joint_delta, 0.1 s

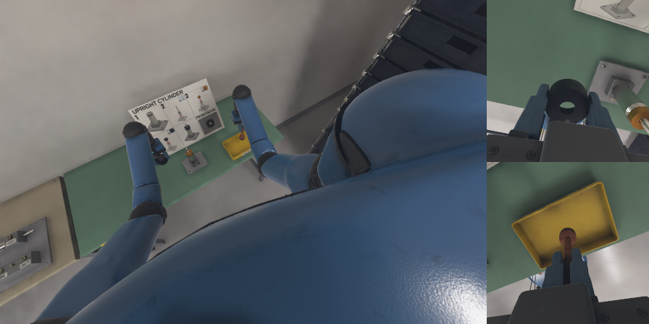R joints 11 24 82 0 -106 0, 569 -309 1021, 0 0 -100, -19 -98 0, 11. L joints -11 31 70 0 -100 18, 609 119 1015, 1 0 -100, 12 -99 0, 49. Torso joints 845. Base. Camera 85 -32 1750, 38 -22 -90, -51 -86 0

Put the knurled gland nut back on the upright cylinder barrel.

R500500501500499500489 L474513532505453622490 B500500500
